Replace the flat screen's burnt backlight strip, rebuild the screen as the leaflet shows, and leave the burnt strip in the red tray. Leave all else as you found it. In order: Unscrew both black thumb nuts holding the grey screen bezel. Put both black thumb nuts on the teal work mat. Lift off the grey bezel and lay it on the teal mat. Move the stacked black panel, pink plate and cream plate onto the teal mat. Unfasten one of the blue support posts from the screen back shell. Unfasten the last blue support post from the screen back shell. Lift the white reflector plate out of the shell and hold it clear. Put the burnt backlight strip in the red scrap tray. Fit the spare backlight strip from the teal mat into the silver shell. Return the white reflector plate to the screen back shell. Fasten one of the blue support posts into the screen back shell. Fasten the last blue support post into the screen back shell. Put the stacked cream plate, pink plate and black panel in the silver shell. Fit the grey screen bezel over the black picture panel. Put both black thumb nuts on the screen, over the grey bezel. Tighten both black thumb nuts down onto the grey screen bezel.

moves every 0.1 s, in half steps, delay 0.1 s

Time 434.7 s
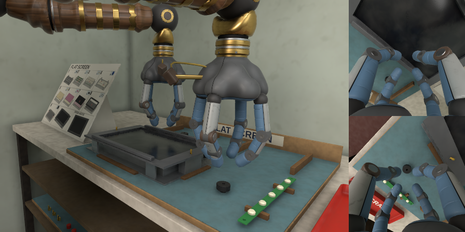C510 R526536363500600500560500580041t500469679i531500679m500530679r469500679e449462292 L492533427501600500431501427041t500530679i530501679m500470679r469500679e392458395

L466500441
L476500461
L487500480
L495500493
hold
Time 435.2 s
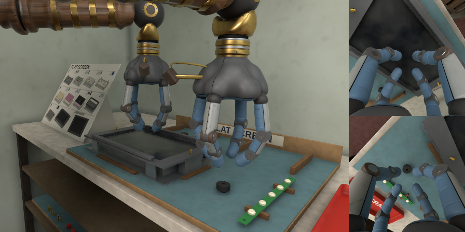C510 R526536363500600500560500580041t500469679i531500679m500530679r469500679e450462293 L484533413500600500431500427041t500530679i530501679m500470679r469500679e383461386

R498498500
Lt500501501i501499501
Lt500512504i517499505m500488504r484500505
Lt500537508i547500508m500463508r449500507
Lt500562504i587500495m500437504r406500492
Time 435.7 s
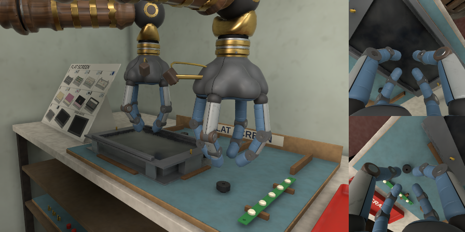C510 R526536363500600500560500580041t500469679i531500679m500530679r469500679e450462293 L485533413500600500431500427046t500533680i533500680m500468679r467500680e383460387

Lt500562497i589500482m500433497r406500479
Lt500543493i570500473m500452493r438500477
Lt500523493i537500479m500476493r473500483
Lt500510497i517500487r492500493
Li508500494r492500494
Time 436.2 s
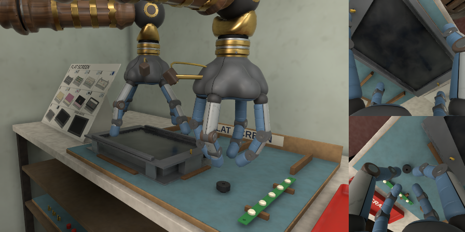C510 R526536363500600500560500580041t500469679i531500679m500530679r469500679e450462293 L485533414500600499431500427195t500607680i638500664m500393680r365500667e383460387

Lt500501500
Lt500506497m500493497r488500490
Lt500504497
hold
hold
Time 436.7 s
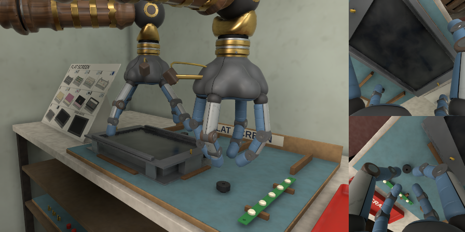C510 R526536363500600500560500580041t500469679i531500679m500530679r469500679e450462293 L485533413500600499431500427195t500615677i646500657m500386677r356500659e383460387

hold
hold
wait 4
L498512500
L498526502
L498526502
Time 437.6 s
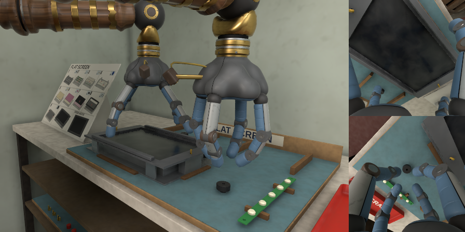C510 R526536363500600500560500580041t500469679i531500679m500530679r469500679e450462293 L484535414500600499431500427195t500615676i646500657m500384676r353500657e384460387

L500520500
L498516500
L498514500502500498500
L496514499
L496514499
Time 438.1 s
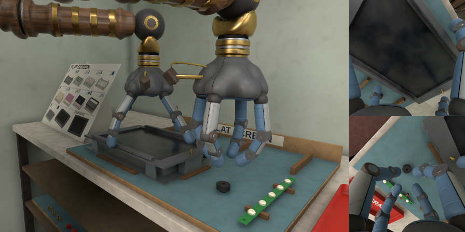C510 R526536363500600500560500580041t500469679i531500679m500530679r469500679e450462293 L485541414500600500431500427195t500615676i646500657m500384676r353500657e384460387

hold
L500500500
hold
hold
Lt500491503m500509503r501500501
Lt500488503m500511503
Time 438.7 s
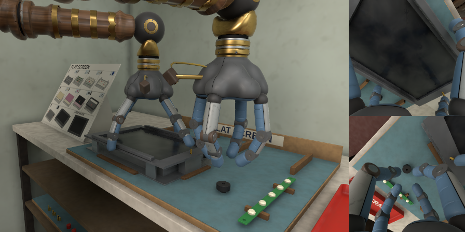C510 R526536363500600500560500580041t500469679i531500679m500530679r469500679e450462293 L485542414500600500431501427195t500615676i646500657m500384676r353500657e384460387

hold
Lt500498501m500503501
L498498500t500490504i497500503m500516505r502500502
Lt500481505i493500506m500530507r506500505
L498496500t500473506i493500506m500539507r510500508
L498480500i492500506
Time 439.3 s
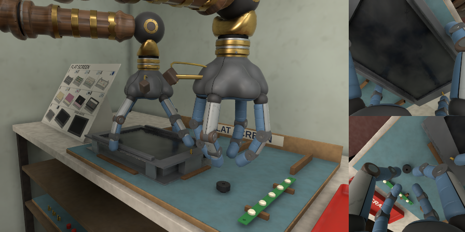C510 R526536363500600500560500580041t500469679i531500679m500530679r469500679e450462293 L485542414500600500431500427195t500608678i644500660m500392678r356500659e384460387

L498462502i492500506m500538506r508500506
L502456511i492500506r508500506
L508458524i492500505r508500505
L515466543i492500505r508500505
R495498503 L522474563i492500505r508500505
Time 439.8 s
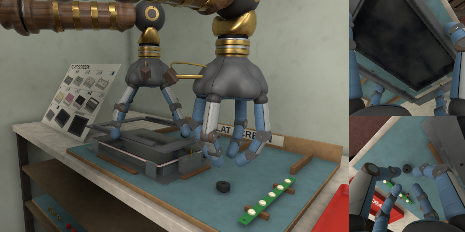C510 R526536363500600500560500580041t500469679i531500679m500530679r469500679e450462293 L486533417501600501431501427195t500608679i632500669m500392679r369500669e385460388

R485498516 L529482580i492500505r508500505
R472498532 L533488593i492500504r507500504
R457498551 L535490602
R442496567 L535490602500500500500
R434496574 L535490602i496500501r502500500
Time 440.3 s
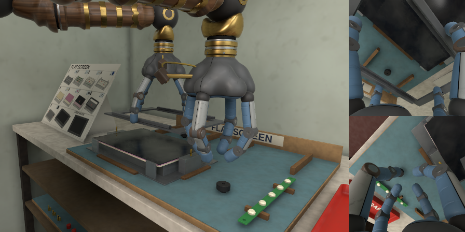C510 R521536370500600500560500580041t500469679i531500679m500530679r469500679e450462294 L494529440500600500431500428195t500608679i620500675m500392679r379500675e397455400

R432496577 L535490602
R431496579 L535490600i497500501m500538506r502500501
R431496579 L536488598r503500501
R431496579 L533488593
R434496578 L530490584
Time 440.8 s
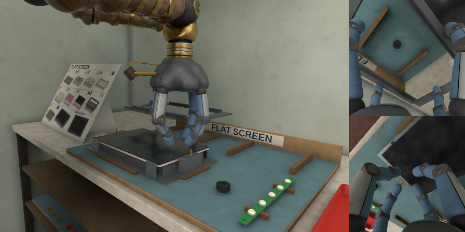C510 R502535392500600500560500580041t500469679i531500679m500530679r469500679e453461300 L505528468499600499431499428195t500607679i616500677m500392678r382500676e414443418

R437496572 L521492565
R444496565 L513490541
R457496549 L505494517
R470496531
R486498512 L497496495
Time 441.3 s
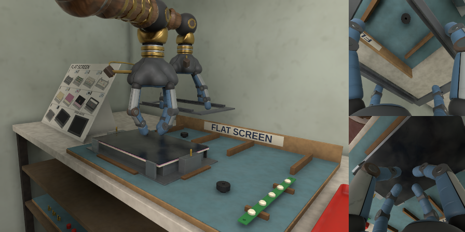C510 R487535412500600499560500580041t500469679i531500679m500530679r469500679e458459311 L510527484500600500431500428195t500607679i615500677m500392678r385500677e425431428

R496498501
hold
hold
hold
hold
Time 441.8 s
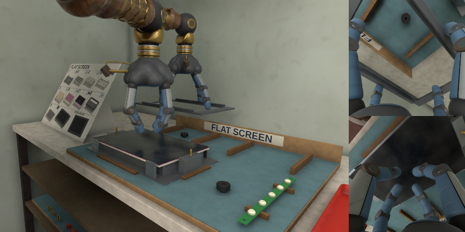C510 R485535414500600500560500580041t500469679i531500679m500530679r469500679e458459313 L510527484500600500431500428195t500607679i615500677m500392678r385500677e425432428

hold
L501496496
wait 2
Lm500539506
hold
Rt500496502i506500502m500504501r494500502
Rt500477507i534500508m500523506r466500508
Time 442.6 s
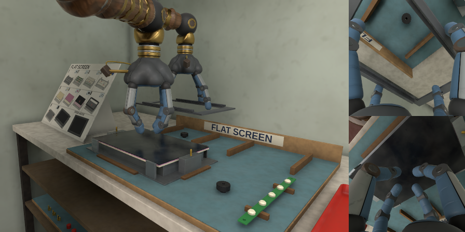C510 R485535414500600500560500580041t500469679i531500679m500530679r469500679e458459312 L511527484500600500431500428195t500608679i615500677m500392679r385500677e425431428

Rt500449507i567500504m500551506r433500504
Rt500434500i600500482m500568500r400500482
Rt500446494i578500477m500559494
Rt500466493i547500478
Rt500485495i517500488r483500488
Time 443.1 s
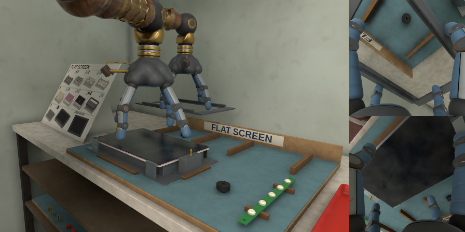C510 R485535414500600500560500580183t500399682i630500670m500601682r369500670e458459312 L511527484500600500431500428195t500608679i615500677m500392679r385500677e425431428

Ri512500490r489500491
Rt500498499r491500493
Rt500501500
R499510496t500503501m500499500
R499528496
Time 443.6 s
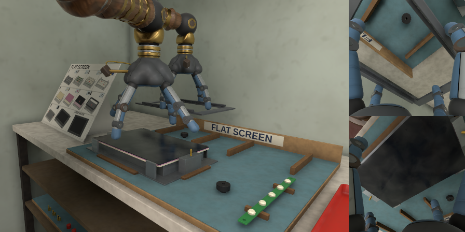C510 R485535414500600500560500580195t500389679i646500658m500609679r355500658e458459312 L511527484500600500431500428195t500608679i615500677m500392679r385500677e425431428

R499536496500498498500t500502500
R499530496
R499524496
R499520496 Lt500476504m501540506
R498518498
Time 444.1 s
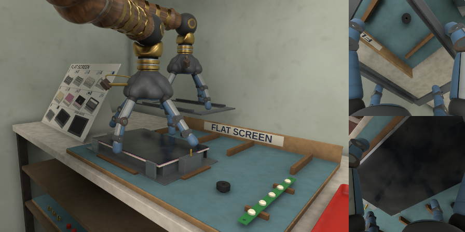C510 R484543413501600500559500580195t500392679i646500657m500608679r355500659e458459313 L511527484500600500431500428195t500608679i615500677m500392679r385500677e425431428

R500518498
R500514498
hold
hold
Lm499540506
hold
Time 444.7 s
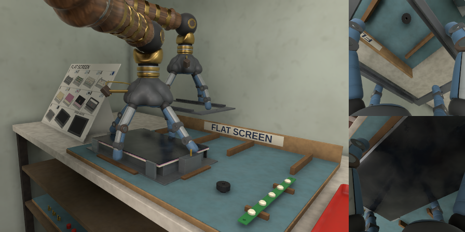C510 R485547413501600500559500580195t500392679i646500657m500608679r355500659e458459313 L511527484500600500431500428195t500608678i615500677m501393679r385500677e425431428

Rt500506500m500495500 Lt500470505m499547506
Rt500511500m500489500 Lt500469506m499548506
Rt500511500m500488500 Lm500549506
Rt500509500m500489500 Lt500469505
Rt500500501m500499500
Rt500506503i496500503m500484503r501500500
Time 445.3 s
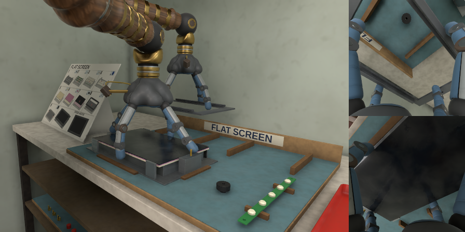C510 R485547413501600500559500580177t500402679i646500657m500598679r355500659e458459313 L511527484500600500431500428195t500608679i615500677m500393679r385500677e425431428

Rt500517504i493500506m500468504r504500503
Rt500527503i492500506m500456502r508500506
R498490498i492500506r508500507
R498476498t500531501i492500506m500456499r509500507
R503464496i492500506r508500506
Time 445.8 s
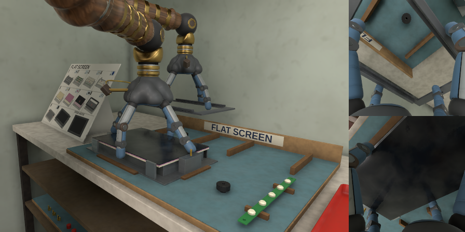C510 R485546413501600500560500580174t500402680i641500661m500595680r362500665e458459313 L511527484500600500431500428195t500608679i615500677m500393679r385500677e425431428

R512460492m501456499
R522466488t500529501
R535470484
R553478477
R573486468
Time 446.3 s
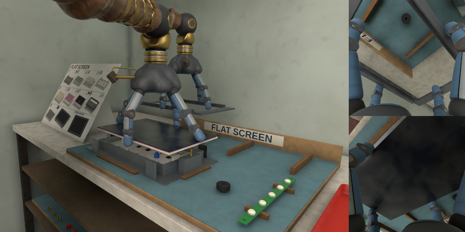C510 R491537410501600501559499581174t500402679i641500661m500595680r362501665e458459311 L511527484500600500431500428195t500608679i615500677m500393679r385500677e425431428

R583492464
R588494461
R590494461
R590494463r509499506
R591494467
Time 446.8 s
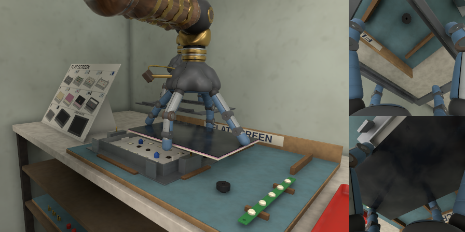C510 R515537400500600500559500581174t500402679i641500661m500595680r362501665e462459309 L511527484500600500431500428195t500608679i615500677m500393679r385500677e425431428

R592498475e550486517
R593498488
R596498498
R593498512 L494502489
R592500520 L489512472502502498500
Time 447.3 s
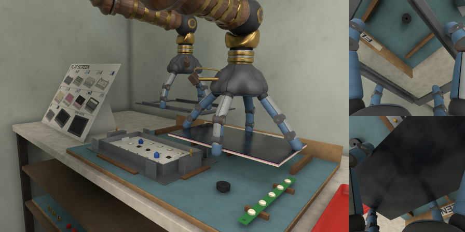C510 R542538397500600500559500581174t500402679i641500661m500595680r363500665e475455314 L511527484500600500431500428195t500608679i615500677m500393679r385500677e425431428

R587502523 L484522453505502497500
R579504522 L480532438505500495500
R564506517 L481536436503500494500
R543506512 L483536448503500496500
R525510506 L488530463
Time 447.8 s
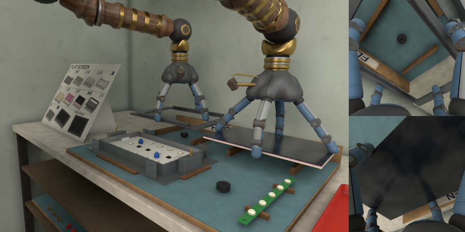C510 R564541403500600500559500581174t500402679i641500661m500595680r363500665e494444328 L507535470504600504431505428195t500608679i615500677m500393679r385500677e415443418

R515514505 L490522474502500498500
R510516504 L493518483
R506516503 L494520487500500498500
R502518500 L495520491
R498518500 L495520493
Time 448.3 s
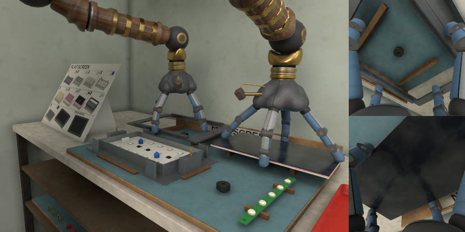C510 R568547404500600500559500580174t500402679i641500661m500595680r363500665e500437334 L505543464505600505431507428195t500608678i615500677m500393679r385500677e412446413

R496512499 L497518495
L496520497
L498514500
hold
hold
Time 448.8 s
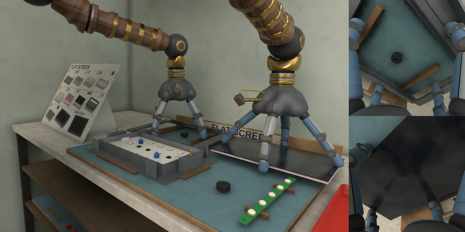C510 R568550404501600499559500580174t500402679i641500661m500595680r362500665e501435336 L505548464505600505431507428195t500608678i616500676m500393679r385500677e413445414

hold
Lt500513495i511500494m500489496r491500495
Lt500515493i513500493m500485494r490500494
Lt500516492i514500492r490500494
Lt500509495i511500493m500489495r490500494
Lt500499501i508500494m500499500r489500493
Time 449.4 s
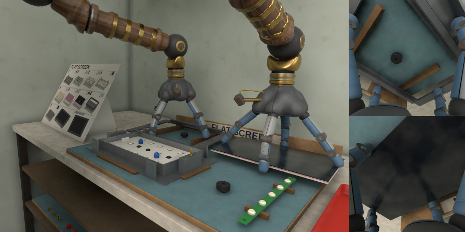C510 R569550404501600499559500580174t500402679i641500661m500595680r362500665e501435336 L505548464505600505431507428195t500620673i628500670m500382675r376500672e413445414

Lt500495504i508500494m500504502r490500493
L496500497i507500494m500508504r491500493
Lt500496503m500506503r493500494
Lm500502501
Lm500498499
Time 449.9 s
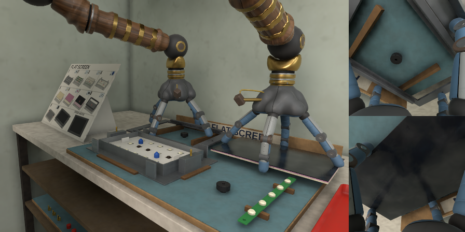C510 R568550404501600499559500580174t500402679i641500661m500595680r362500665e501435336 L505548464505600505431507428195t500616676i639500662m500386677r362500662e413445414

Rm502456499r508500506
hold
R496498497t500522502i495500504m502467501r505500504 L498494500
Rt500507501i498500501m500489501r501500500 L498478500
Rt500499500i500501500m500501500r498500499 L498460500
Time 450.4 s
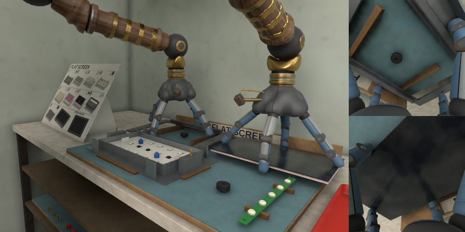C510 R568550404501600499559500580174t500402679i642499661m500595680r362500665e501435336 L505547464505600505431507428195t500615677i640500661m500384676r361500661e413445414

R496496497t500499500i500501500m500501500 L498450502500494500500
R498490498t500498500i500500501m500501500r501500501 L495448503500488500500
R498474498t500498500m500501500 L497448508498476500500
R494458497t500495500i500499500m500505500r500499500 L498446512496460499500
R485450495500494500500t500493500i501500499m500511500r496500497 L497446518496444501500e513488517
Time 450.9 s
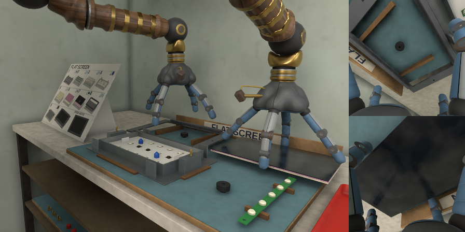C510 R569546404501600500559499580181t500398679i643500661m500598679r362500664e500437334 L505534466505600505443507418195t500616677i640500661m500384676r361500661e410447412

R474448496500488500500t500495500i503500497m500508500r494500495 L494450523496430501500
R454458496500476500500r494500495 L493454527494420501500
R432470494500464500500r496500496 L493458527494416501500
R408486492500454498500 L493462529496414501500
R392496491501444496500i501500499 L495464530496414501500
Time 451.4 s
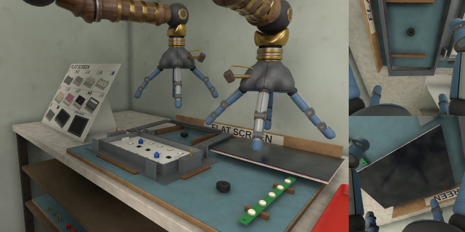C510 R557535403502600502540498592195t500392679i645500658m500607679r356500659e490447324 L504521473502600502513502401195t500616677i640500661m500384676r361500661e413445414

R384502490501438496500r495500496 L494470525496422501500
R384504490500438498500r495500496 L494476521498434502500
R384506490498440498500 L495482515500452502500
R384506492499440496500 L498488510500468500500
R384506492499438496500 L499492506500484500500
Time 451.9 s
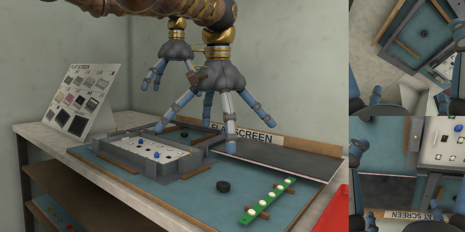C510 R525535401504600504482497598195t500392679i646500657m500607679r354500658e470458310 L503515479500600500569500428195t500616677i640500661m500384676r361500661e418442416

R386504490499440496500
R390504491499444496500
R400504491499448496500
R424502493498460498500
R450502495500474498500
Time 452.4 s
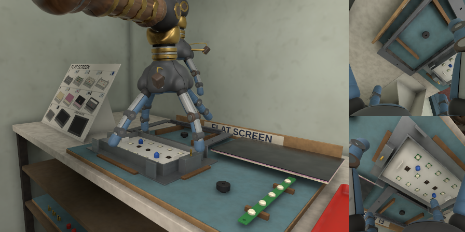C510 R496536399506600506434500575195t500392679i646500657m500607679r354500657e452462299 L503514479500600500572500431195t500616677i640500661m500384676r361500661e419441417

R474502498500488500500
hold
R500498498500500500500 L498498498
hold
Rt500505500m500497500
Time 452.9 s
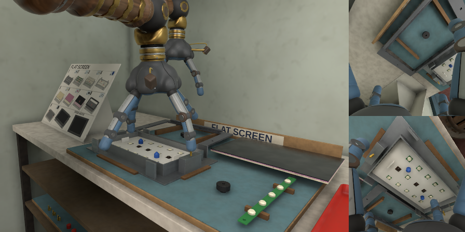C510 R492537399506600506427500569195t500392679i646500657m500607679r354500657e448462297 L503514480500600500572500431195t500616677i640500661m500384676r361500661e419441417

Rt500521505m500480505
Rt500534507m500478505
Rt500534506m500478504
Rt500535502m500478502
Rt500534498m500478501
Rt500534495m500478500
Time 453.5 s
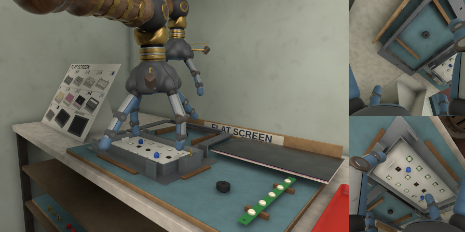C510 R492537399506600506427500569130t500432686i646500657m500581684r354500657e448462297 L503514479500600500572500431195t500616677i640500661m500384676r361500661e419441417

Rt500529493m500478498
Rt500518495m500479498
Rm500481498
Rm500484498
Rm500484498
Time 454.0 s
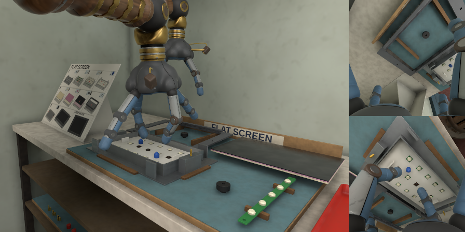C510 R492537399506600506428500569057t500472679i646500657m500549683r354500657e448462297 L503514479500600500572500431195t500616677i640500661m500384676r361500661e419441417

Rm500484497
R498502498t500488498m500501494
R498518500t500489490m500502487
R498534500t500495486m500501484
R500538498t500502487m500497488
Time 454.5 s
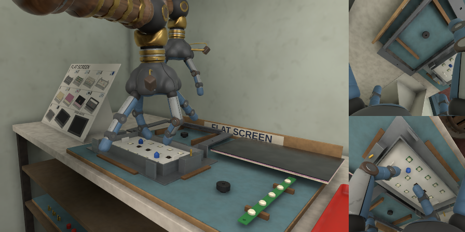C510 R491539399506600506428500569051t500465676i646500657m500535675r354500657e449462297 L503514479500600500572500431195t500616677i640500661m500384676r361500661e419441417

R500536498t500508493m500492494
R498528498t500507497m500491498
R496520497m500492499
R498516498t500503499m500494499
R498516498t500503500m500495500
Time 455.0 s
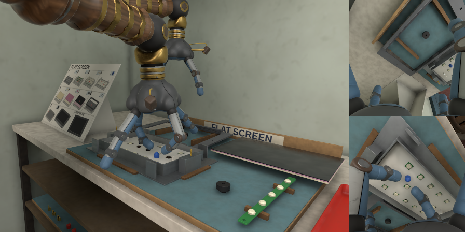C510 R492548399506600506428500569034t500472663i646500657m500526663r354500657e450462298 L503514479500600500572500431195t500616677i640500661m500384676r361500661e419441417

R498514500t500504500m500496500
R498514500t500504500
R498508498t500502499m500497498r501500500
Rt500506496i496500504m500491494r503500503
Rt500509494i493500506m500485490r507500506
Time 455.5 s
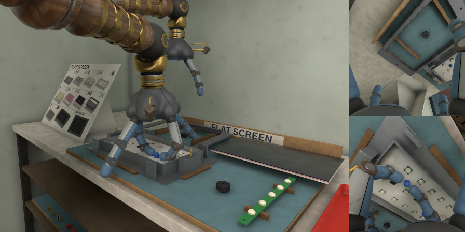C510 R491552399506600506427500569024t500477662i646500657m500520662r354500658e450462299 L503514480500600500572500431195t500616677i640500661m500384676r361500661e418441417

Rt500510494i492500506m500485490r508500506
Rt500506497i492500506m500491494r509500507
Rt500495506i506500495m500510507r495500496
Rt500494506i508500494m500512507r491500493
Rt500495505m500506505r487500490
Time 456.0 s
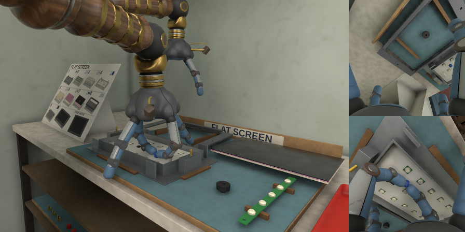C510 R491552399507600506427500569009t500484658i638500664m500513658r367500668e450462299 L503514480500600500572500431195t500616677i640500661m500384676r361500661e418441417

Rt500502499i499500501m500495498r495500496
R498502498t500504497i494500505m500491496r501500500
Ri492500506m500492496r504500504
Rt500503498i492500506m500494497r505500504
Rt500503499i492500506m500494497r508500506
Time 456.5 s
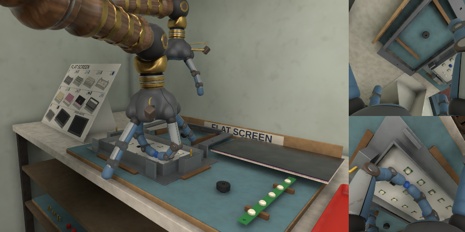C510 R491552399506600506428500569012t500483661i640500662m500515660r359500662e450462298 L503514479500600500572500431195t500616677i640500661m500384676r361500661e419441417

R500498498i492500505m500494496r508500506
Rt500503498i492500505m500493495r508500505
R503498496t500504498i492500505m500492495r507500505
R505498495t500504497i493500504m500491494r507500504
R505498493t500504497i492500504m500490493r507500504
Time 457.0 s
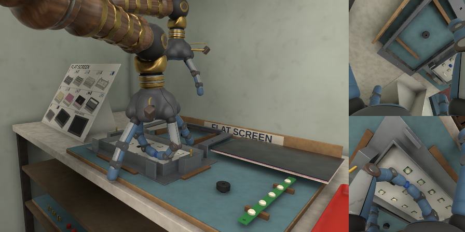C510 R491552399506600506427500569010t500485660i629500670m500514660r370500669e450462299 L503514480500600500572500431195t500616677i640500661m500384676r361500661e418441417

R505498493t500505497i493500504m500488492
R508498491i493500504r506500503
R510498492i493500504r507500503
R510498492i493500504
R510498492m501487491r505500502
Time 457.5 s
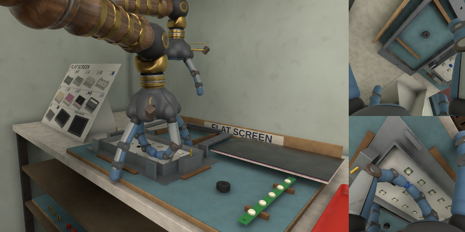C510 R492552398506600506427500569008t500486660i624501673m499514661r379500675e450462298 L502514480500600500572500431195t500616677i640500661m500384676r361500661e418441417

Rt500503498
R507498495i494499503m501486490
R502498498i495499502
R500498500r501500501
R500498502i494499503
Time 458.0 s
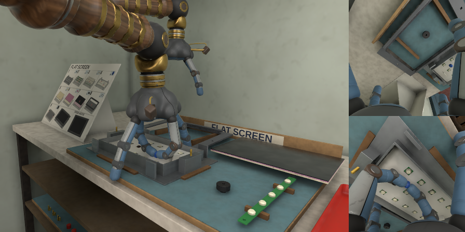C510 R492552398506600506428500569008t500487659i623501674m499515662r384500676e450462298 L502514480500600500572500431195t500616677i640500661m500384676r361500661e419441417

Rt500502499i493500503
R500498500502500500500
hold
Ri493500504m501487489
Rt500502499i495500503m500490492
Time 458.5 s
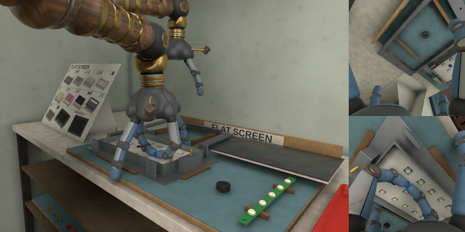C510 R491552398506600506427500569008t500486660i623500673m500514662r384500677e450462298 L503514479500600500572500431195t500616677i640500661m500384676r361500661e419441417

Rt500501500i498500501m500496498
Rt500499500i499500500m500501500
Rm500501500
Rt500498500i499500500m500502499
Rt500497500
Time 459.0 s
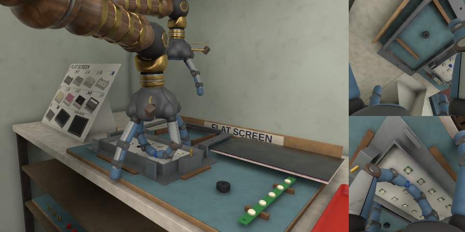C510 R491551399506600506427500569011t500485660i624500673m500516663r384500677e450462298 L503514479500600500572500431195t500616677i640500661m500384676r361500661e419441417

Rm500501499
Rt500499500i498500501 L498498498
R498496498t500501500
R498484500i498500502
R498474502i498500502
